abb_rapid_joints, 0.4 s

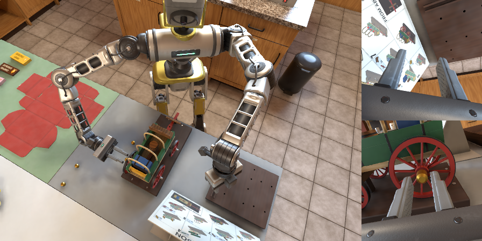R joints 38 75 -90 82 30 63 -151, 410 -321 69, 58 82 0, 82 -58 0, 27. L joints 109 0 -118 47 -71 77 -115, 616 56 236, 24 10 -97, -38 92 0, 46. Torso joints 384. Base. Camera 725 -123 953, -47 9 -88, 14 99 2
T_ROB_R: MoveAbsJ [38.4,75.1,-89.7,81.8,30.5,63.2,-150.7], vmax, fine, tool0;
T_ROB_R: g_MoveTo 26.7;
T_ROB_L: MoveAbsJ [108.7,0.4,-118.0,46.7,-71.0,77.4,-115.3], vmax, fine, tool0;
T_ROB_L: g_MoveTo 45.6;
Set_torso [384.1];
Set_base [0.0,0.0,0.0];

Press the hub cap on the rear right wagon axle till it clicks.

T_ROB_R: MoveAbsJ [38.3,75.3,-89.8,81.5,30.4,63.7,-150.6], vmax, fine, tool0;
